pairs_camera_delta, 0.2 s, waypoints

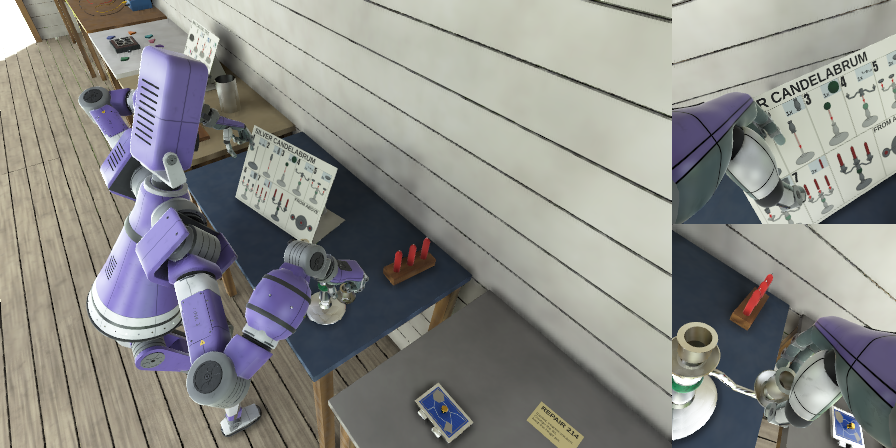R 23 171 1020, 1 72 69, 90 -31 31, 43, tips 15 18 124, 23 76 125, 6 76 125, -10 41 64. L -328 -259 1395, 23 85 47, -77 46 -45, 37, tips 15 -11 124, 15 -82 125, 6 -44 74, -10 -40 66. Base. Camera 1035, -1 -72 -70

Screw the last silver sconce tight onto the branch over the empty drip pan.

R: position x=+0 y=+0 z=+0 rotation rx=+0.3 ry=-20.1 rz=-18.8 grip=+1 thumb thumb_x=+0 thumb_y=+0 thumb_z=+0 index index_x=+0 index_y=+0 index_z=+0 middle middle_x=+0 middle_y=-1 middle_z=+0 ring ring_x=+0 ring_y=+0 ring_z=+2 | L: position x=+0 y=+0 z=+1 rotation rx=+0.0 ry=-0.1 rz=+0.0 thumb thumb_x=+0 thumb_y=+0 thumb_z=+0 index index_x=+0 index_y=+0 index_z=+0 middle middle_x=+0 middle_y=+0 middle_z=+0 ring ring_x=+0 ring_y=-1 ring_z=-1 | base forward=+0 left=+0 turn_left=+0.0
